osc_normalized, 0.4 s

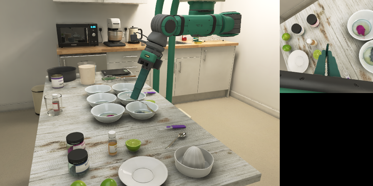R 591 -618 180, 3 -40 -91, -81 53 -26, 7. Camera 1318 -860 468, -88 32 -34, 34 94 1

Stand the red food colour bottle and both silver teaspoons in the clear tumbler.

[-0.411, -0.441, 0.108, -0.279, 0.144, 0.240, 1.00]
